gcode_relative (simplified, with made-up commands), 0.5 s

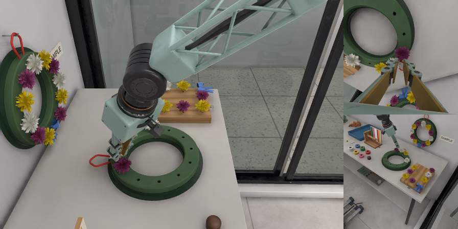R 978 -337 84, 32 -27 -91, 64 77 0, 18. Base. Camera 812 238 655, 2 -80 -61, -100 -2 -1

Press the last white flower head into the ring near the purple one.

G91 G1 X-26.3 Y-96.1 Z15.9 A0.0 B0.1 C2.2 S68.9
